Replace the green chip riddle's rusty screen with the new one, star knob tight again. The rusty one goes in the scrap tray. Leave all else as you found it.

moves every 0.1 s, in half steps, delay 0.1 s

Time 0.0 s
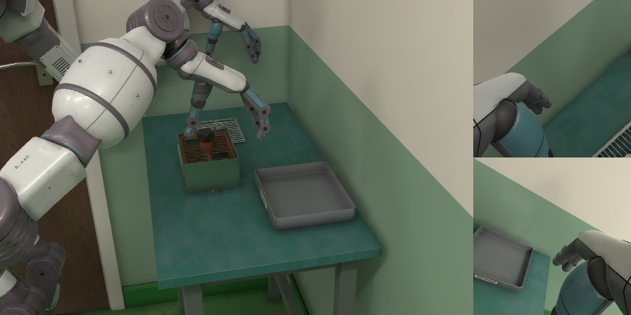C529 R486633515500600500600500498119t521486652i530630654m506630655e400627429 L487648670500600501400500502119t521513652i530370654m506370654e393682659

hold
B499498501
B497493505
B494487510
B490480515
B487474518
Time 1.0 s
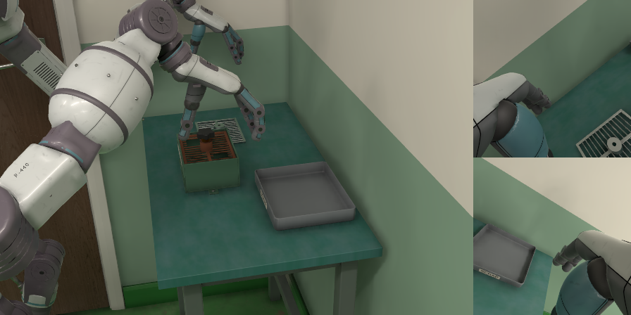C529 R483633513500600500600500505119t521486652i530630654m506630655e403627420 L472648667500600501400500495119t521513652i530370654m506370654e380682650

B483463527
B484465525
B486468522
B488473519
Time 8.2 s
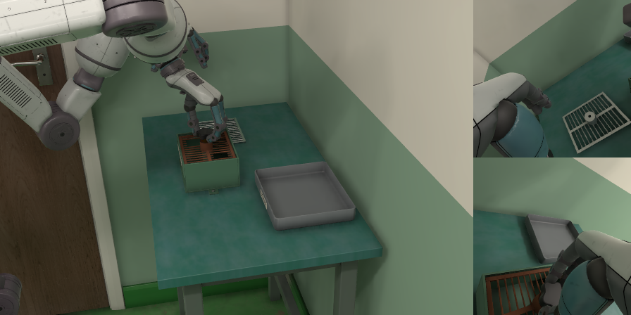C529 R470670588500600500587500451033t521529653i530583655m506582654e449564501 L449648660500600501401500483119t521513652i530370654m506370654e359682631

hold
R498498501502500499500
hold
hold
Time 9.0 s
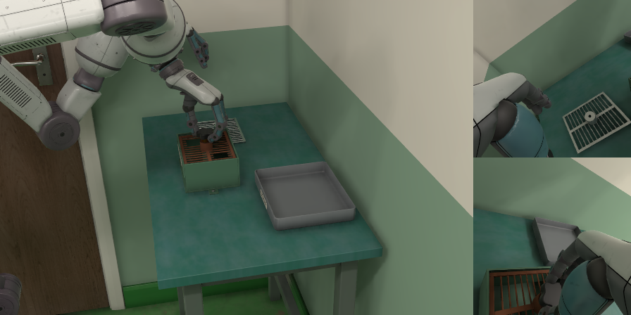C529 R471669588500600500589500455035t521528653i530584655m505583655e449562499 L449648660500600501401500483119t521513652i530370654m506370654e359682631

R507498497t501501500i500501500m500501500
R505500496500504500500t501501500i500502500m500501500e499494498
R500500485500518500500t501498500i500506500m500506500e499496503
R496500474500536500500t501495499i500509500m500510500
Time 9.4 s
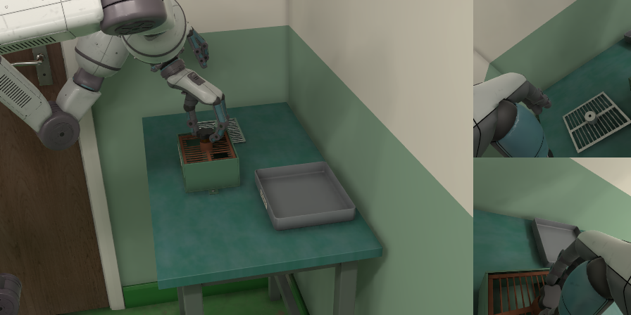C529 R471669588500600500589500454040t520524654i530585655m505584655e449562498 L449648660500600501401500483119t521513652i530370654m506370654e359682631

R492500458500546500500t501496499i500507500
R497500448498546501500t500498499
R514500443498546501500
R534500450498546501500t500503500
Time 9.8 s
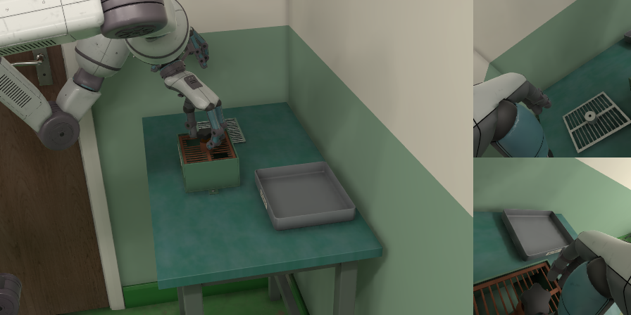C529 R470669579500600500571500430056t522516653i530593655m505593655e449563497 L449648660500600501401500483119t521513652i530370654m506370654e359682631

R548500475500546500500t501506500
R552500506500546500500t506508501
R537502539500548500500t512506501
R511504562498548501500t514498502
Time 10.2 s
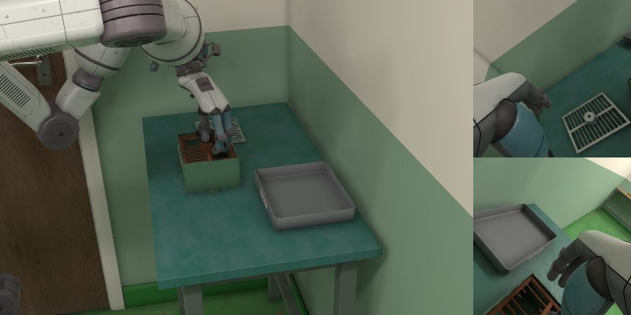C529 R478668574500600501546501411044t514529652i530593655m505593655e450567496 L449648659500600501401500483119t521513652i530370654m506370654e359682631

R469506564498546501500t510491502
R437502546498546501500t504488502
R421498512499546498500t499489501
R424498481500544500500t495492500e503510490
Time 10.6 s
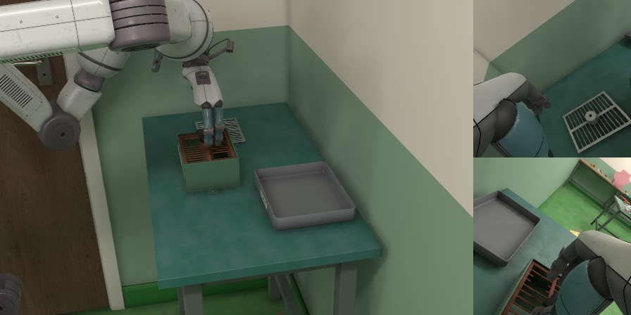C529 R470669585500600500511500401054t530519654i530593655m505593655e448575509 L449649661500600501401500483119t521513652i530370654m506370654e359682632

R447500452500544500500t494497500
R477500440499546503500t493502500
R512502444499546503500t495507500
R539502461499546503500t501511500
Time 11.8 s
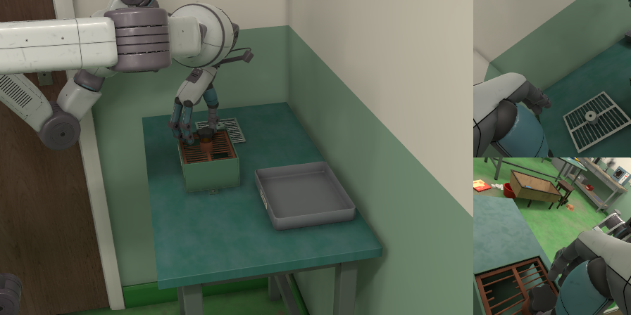C529 R461669588501600500426501432062t527511654i530593655m505593655e449585508 L449648661500600501401500483119t521513652i530370654m506370654e359682632

R464500456501546502500t495507500e513498424
R494500446501546502500t500513500
R530498452501548502500t507514500
R555502470501550502500t515508501
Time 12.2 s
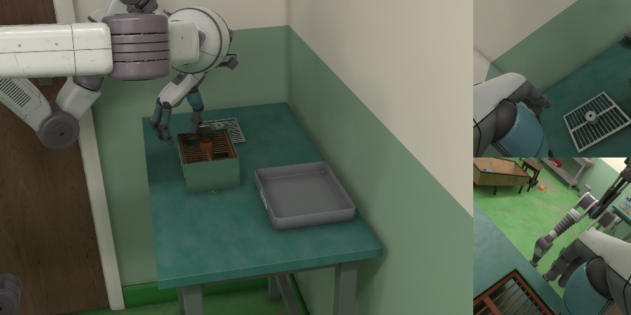C529 R456668582501600500412501453051t508522651i530593655m505593655e450584498 L448648661500600500401500483119t521513652i530370654m506370654e359682631

R569506505501552502500t514496502
R562510542501550502500t511487503
R528508573501548502500t504487502
R496500583500546500500t500489501
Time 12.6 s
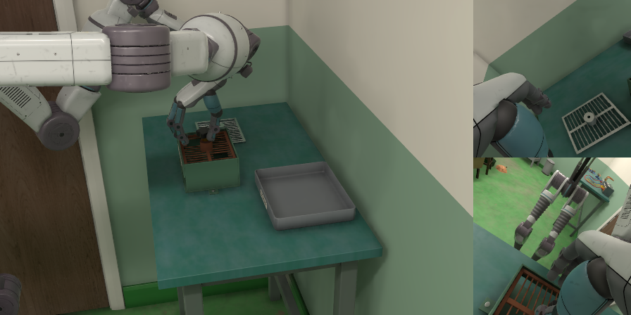C529 R467669585500600500401500489050t530523653i530593655m505593655e450588496 L450649659500600501401500483119t521513652i530370654m506370654e359682631

R462496567502544499500
R443498542502544499500t495500500
R441500504502544499500t495508500
R451500474502546499500t500515500
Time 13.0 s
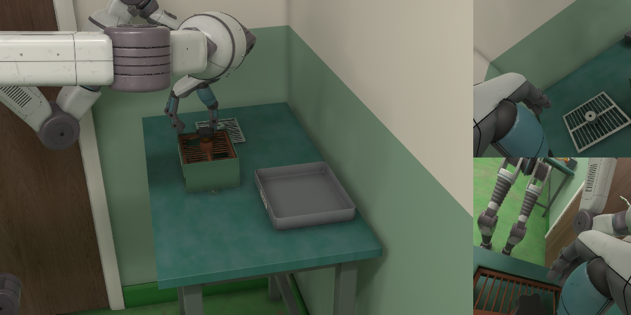C529 R460668596500600499401500516066t519507653i530593655m505593655e450589497 L449648660500600501401500483119t521513652i530370654m506370654e359682631

R478500450503548501500t508516501e507488392
R509502441503550501500t516512501
R543504451503550501500t515500502
R561506474503550501500t511491502
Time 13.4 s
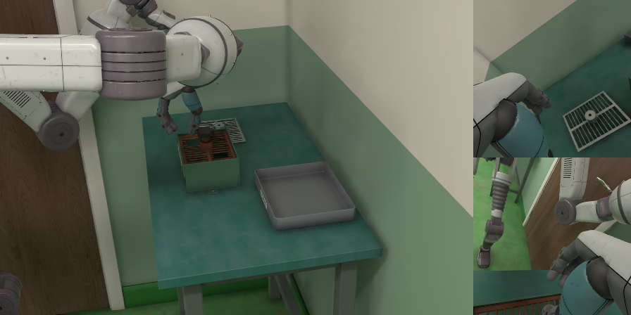C529 R458668587501600499413502549041t523532652i530593655m505593655e451586476 L448648660500600501401501483119t521513652i530370654m506370654e359682631

R566506500503548501500t505490501
R560506511501544502500t502491501
R538500509501528502500t498493500
Rt495498500
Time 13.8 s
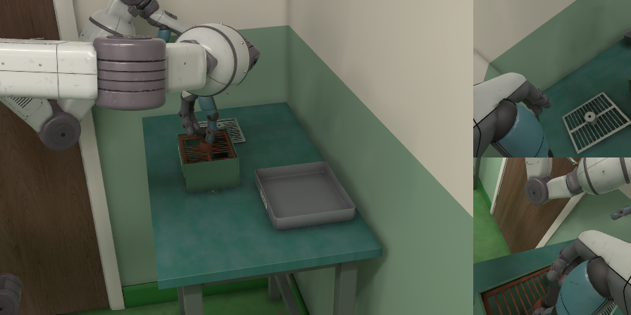C529 R469669587500600499429500571051t528522654i530593655m505593655e451586472 L449648660500600501401500483119t521513652i530370654m506370654e359682631

Rt494501500
R500500500501500497500
Rt497502500
hold
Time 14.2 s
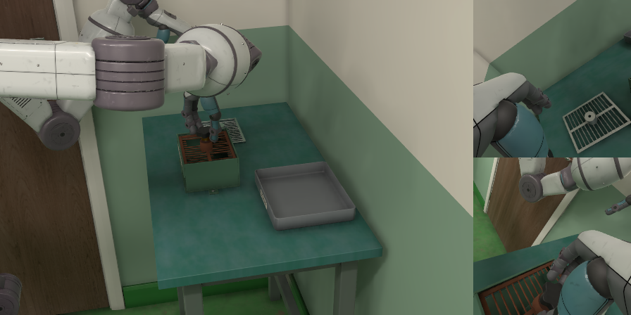C529 R469668587500600500431500572051t522522654i530593655m505593655e451586472 L449648660500600501401500483119t521513652i530370654m506370654e359682631

R500500500500506500500t499504500i500496500m500496500
R500500500500520500500t500506500i500494500m500494500
R500500500500532500500i500494500
R500500500500536500500t500505500i500494500m500494500
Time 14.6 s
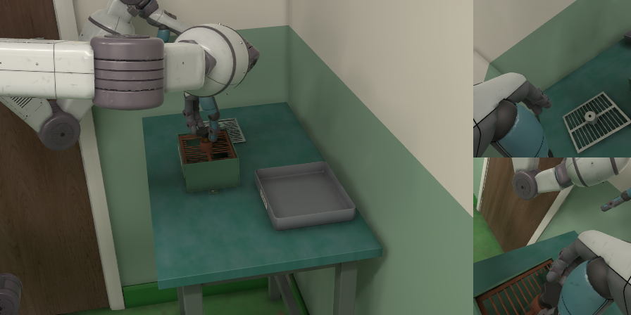C529 R469668588500600500440500580041t521527654i530588655m505588655e450585469 L449648660500600501401500483119t521513652i530370654m506370654e359682631

R498500501502526499500t500505500i500494500m500494500
R498500501502510499500t500505500i500497500m500494500
R500500500500494500500t500500499i500500499m500494500
R500500500500484500500t501507499i499494499m501498499
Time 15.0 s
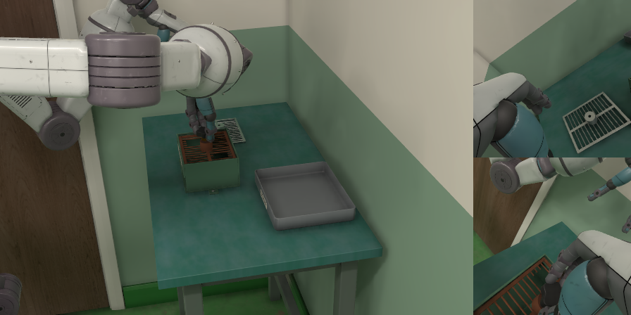C529 R469668588500600500449500586036t521528654i530585655m505584655e450583466 L449648660500600501401500483119t521513652i530370654m506370654e359682631

R500500500500472500500t502518496i499487497m501495498
R500500500500454500500t502524494i499484496m501494497
R500500500500428500500t501523494
R500500500498402501500t501525494i500484496m500492497
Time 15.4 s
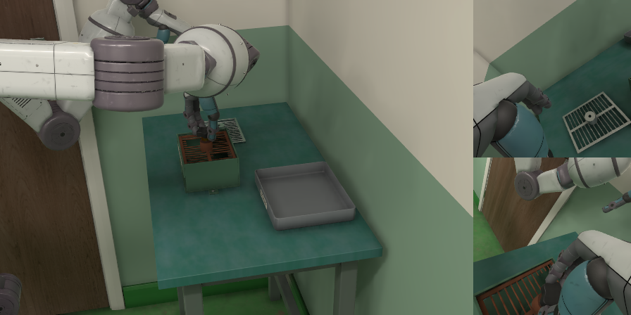C529 R469668588500600501429500571033t522530653i530584655m506583655e450586470 L449648660500600501401500483119t521513652i530370654m506370654e359682631

R500498500498384501500t502527493i500482495m500490497
R500498500497378499500t502530491i500480494m501489496e494496633
R500498500497376499500t502531491i499480494
R500496500497376499500
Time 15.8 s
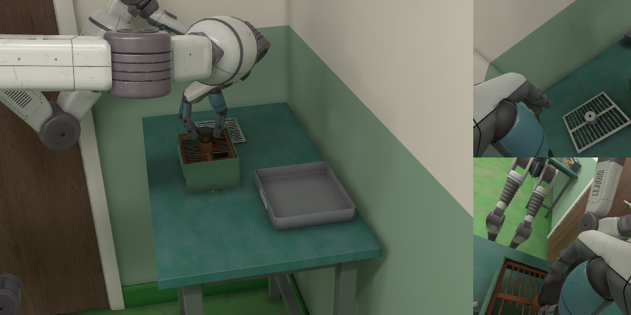C529 R470668587500600502400500500032t521530653i531583655m505583655e451589492 L449648660500600501401500483119t521513652i530370654m506370654e359682632

R500496500497376499500
R498496501497378497500
R498494501497378497500e489454554
R499494503497376497500
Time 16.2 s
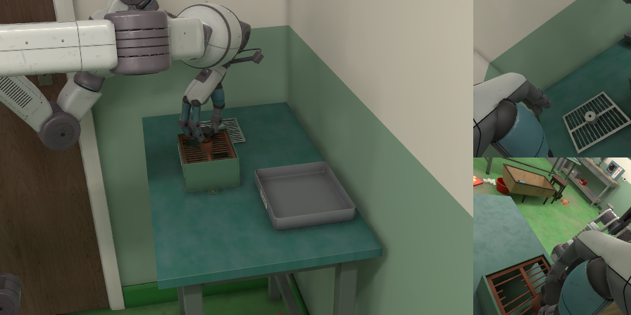C529 R470668587499600501443501418032t522529654i531582655m506582655e448583512 L449648660500600501401500483119t521513652i530370654m506370654e359682631

R499492503499376496500
R498492501499376498500
R498492501499376498500e502432473
R498492501499376498500e504428460
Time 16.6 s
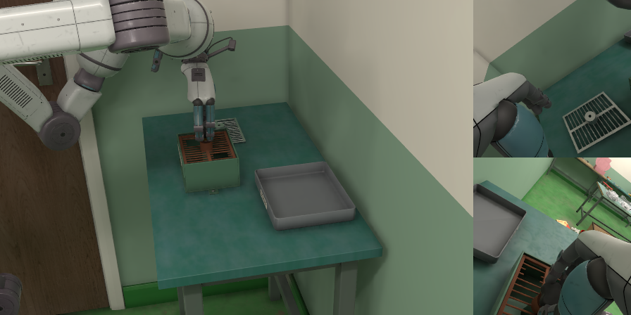C529 R471668588499600500515500401032t522530654i531582655m506582655e448576513 L449648660500600501401500483119t521513652i530370654m506370654e359682631

R498490501501376497500
R498490501502378499500
R496490501502378499500e510460404
R498488501502376499500e511486386
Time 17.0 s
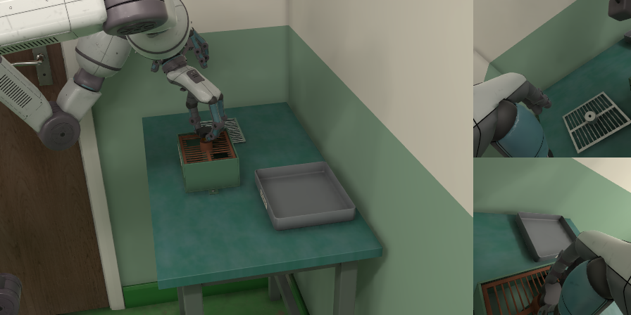C529 R471668588499600499584500446032t522530654i531583655m506583655e448563503 L449648660500600501401500483119t521513652i530370654m506370654e359682631

R498488501504376499500e507486375
R497488499504376500500e499478378
R496488500503380501500e494474391
R495498498503386501500e491478407
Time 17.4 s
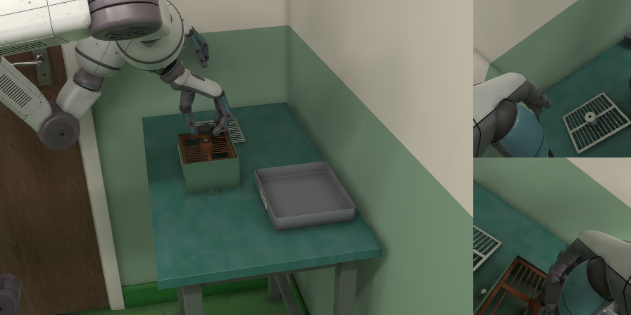C529 R470667588500600498596501528032t521530654i531583655m506583655e449559481 L449648660500600501401500483119t521513652i530370654m506370654e359682631

R497498499504398500500
R502496499504426500500
R500496500503452503500
R496498501501464504500e492464507
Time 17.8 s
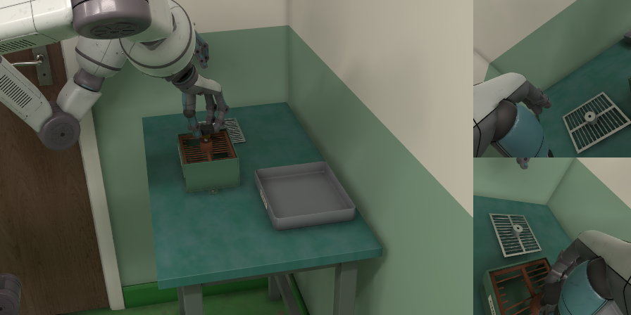C529 R470667588501600499562500579032t521530654i531583655m506583655e448554469 L449648660500600501401500483119t521513652i530370654m506370654e359682631

R498498501501466502500
R497498499500468500500
R499498498501468502500
R499498498501468502500e487450537
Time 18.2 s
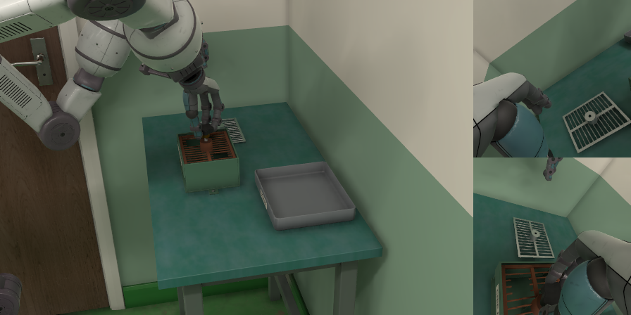C529 R469667588500600499539501592032t521530654i531583655m506583655e445544473 L449648660500600501401500483119t521513652i530370654m506370654e359682631

R501498502502478499500
hold
hold
hold
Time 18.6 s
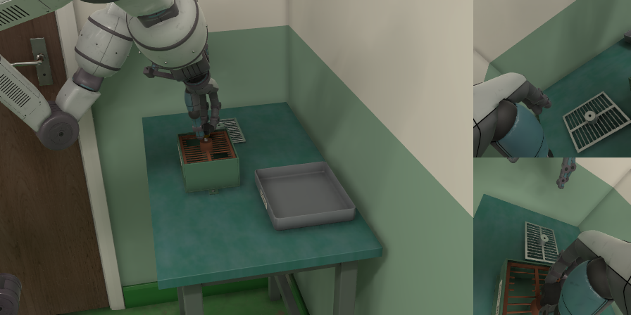C529 R469666588500600500530500595032t521530654i531583655m506583655e444541476 L449648660500600501401500483119t521513652i530370654m506370654e358682631

hold
R500482500e500502483 L527482492505496479500t500498501i500502501m500503500
R500464496e500508461 L553468477508492460500t500494501i500506501m500506500
R502444478e498514430 L562464450509486458500t500491501i500509501m500509500e483524468
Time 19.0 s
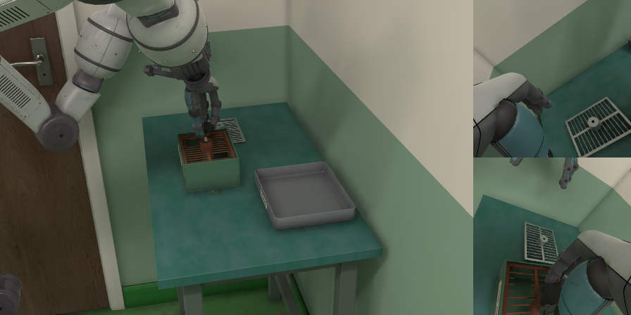C529 R470664589501600500530500595032t521530654i531583655m506583655e444541475 L453646659509600502402509481119t521512652i530372654m506371654e359682630

R502438456501504502500e494524403 L554474425507480469500t500490501i500510500m500511500e480520476
R506444427501510502500e485520386 L546486409506476483500t500490500i500510500m500511500e483510489
R507464403500514500500 L538498399503474492500t500489500i500510500m500511500e501506480
R508484389500518500500 L531504398501474497500t500489500i500510500m500511500e510498494
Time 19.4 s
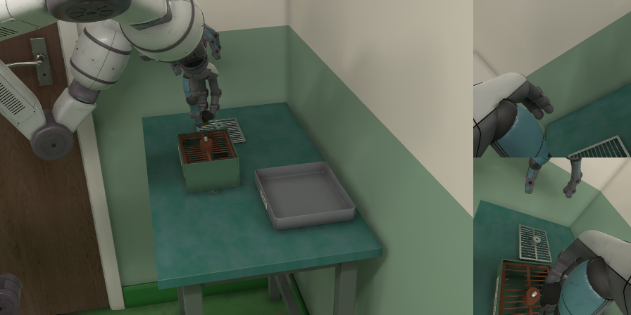C529 R470653575500600500535500594032t521530654i531583655m506583655e441544452 L465642642525596510410527467092t522498653i530386655m506386654e357686624

R507494388500518500500 L529504398499476498500t500489500i500511500m500511500e525496486
R507500386498518501500 L528504401500476500500t500489500i500511500m500511500e531488496
R507502386498518501500e458536383 L530506400498474501500t500490500i500511500m500511500e541486484
R509498385498518501500e453544381 L529508398499474503500t500490500i500510500m500511500e548478490
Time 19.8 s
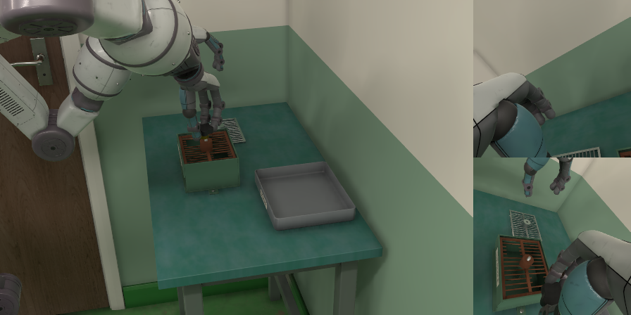C529 R471652555500600500546500589032t521530654i531583655m506583655e435544436 L469643624524596514416528453068t522487653i530398655m506398654e360685622

R510502382499518503500e446534390 L527514393495476504500t500492500i500505500m500505500e553484466
R509498385500518500500e439532395 L520528391491476510500t500498500i500504500m500504500e550492435
R507502388500518500500e436548396 L510550393487476516500t500498500
R507500386500518500500e430542405 L502564407484482519500i500503500
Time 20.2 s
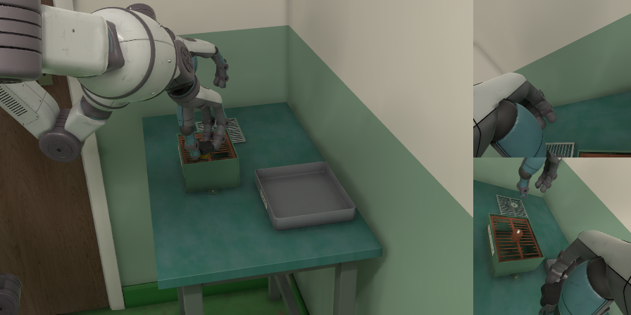C529 R473652532500600500557500582032t521530654i531583655m506583655e424551413 L473648603517598514425522437053t522479653i530406655m506406654e370682615

R509500385498518501500e425540407 L497572426484490519500t500493499i500506499m500503499
R507500386498518501500e423548412 L487570451482496520500t499500500i500500499m499500500
R506498390498518501500 L484554470483500517500t499500500i500498500m500499500
R508496400500516500500 L490524487489500511500t500502500
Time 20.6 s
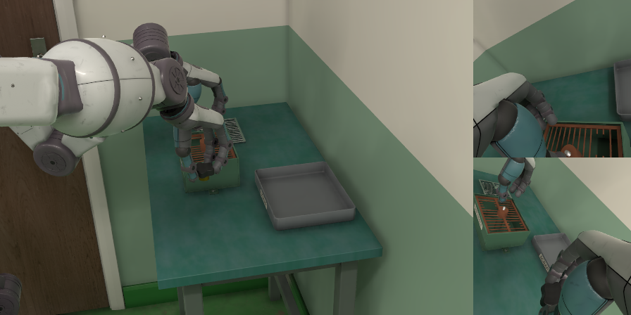C529 R474652506500600500568500574032t521530654i531583655m506583655e404563390 L471662588502600502428503431049t521477653i530408654m505407654e370685598

R505502414498514501500 L494512496e494504485
R505500436498510501500
R505498457498506501500
R503500480
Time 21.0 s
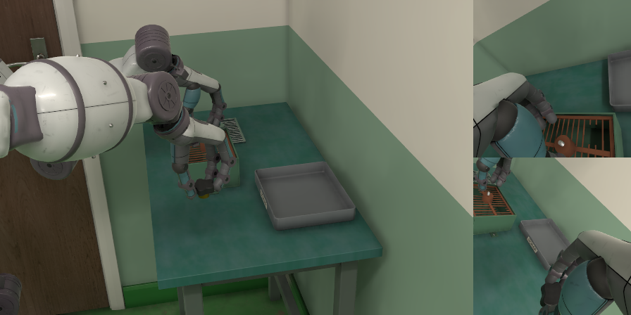C529 R475652492500600500573500568032t521530654i531583655m506583655e395567383 L470664587500600500428500431050t521477653i530407655m506406654e370685596

hold
hold
hold
hold
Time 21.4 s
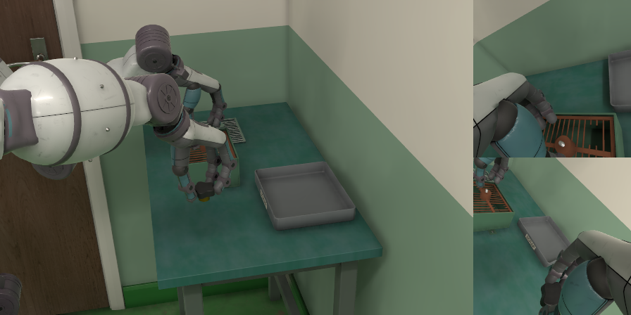C529 R475652491499600500573501568032t521530654i531583655m506583655e394567382 L470664588500600500428500431050t521477653i530407655m506406654e370685596

R500500500 L502514499
L503528501
L503546501
L501552502
L500548500
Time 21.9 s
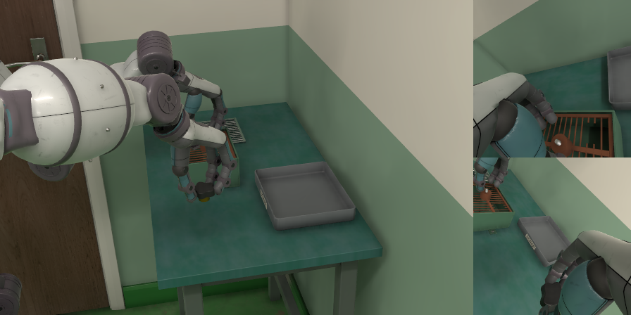C529 R475652491499600500573501568032t521530654i531583655m506583655e394567382 L471670588500600500428500431050t521477653i530407655m506406654e365688596

L500532500
L500516500
L500506500
hold
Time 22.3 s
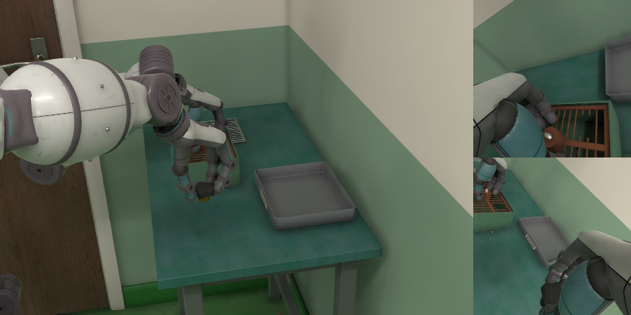C529 R475652491499600500573501568032t521530654i531583655m506583655e394567382 L471676588500600500428500431050t521477653i530407655m506406654e362689596

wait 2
Lt500496500i500504500m500503500
Lt500493500i500507500m500507500
Lt500490500i500510500m500510500
Lt500489500i500511500m500511500
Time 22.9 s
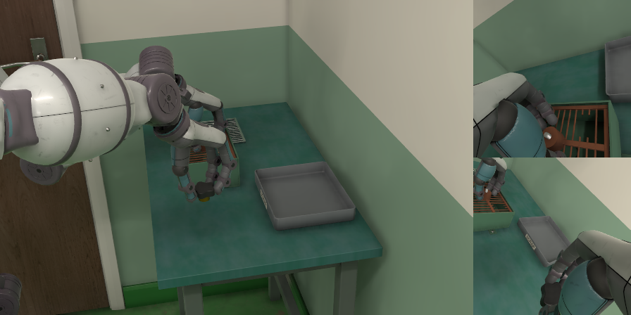C529 R475652491499600500573501568032t521530654i531583655m506583655e394567382 L471676588500600500428500431041t522473653i530411655m506411654e362689596

Lt500490500i500511500m500511500
Lt500491500i500511500m500511500
Lt500498499i500503499m500500499
Lt501487496i500509496m500501498
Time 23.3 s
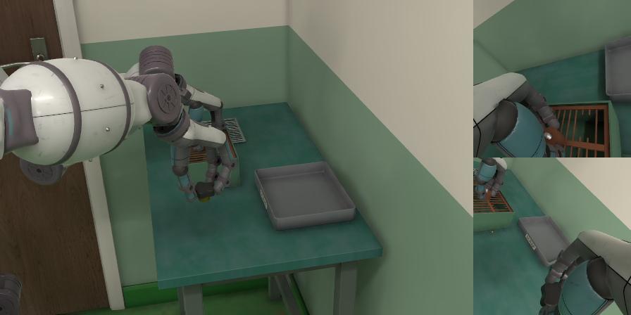C529 R475652491499600500573501568032t521530654i531583655m506583655e394567382 L471676588500600500428500431024t521466654i530421656m506422655e363689596

L500502500t502476492i500515494m500504497
Lt503473490i499518493m500507497
L500494500t503473491i499520494m500508498
L500484500
L500468500
